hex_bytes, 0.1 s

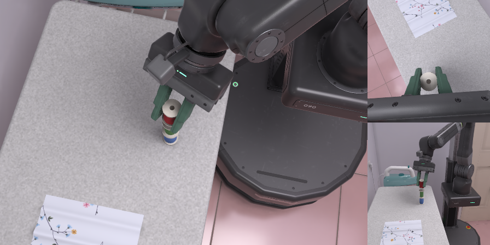R 4 626 228, -27 88 -39, -82 0 57, 26. Camera 1633, 4 94 33, 100 -5 0

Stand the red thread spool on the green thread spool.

7D6803838800800800DAC
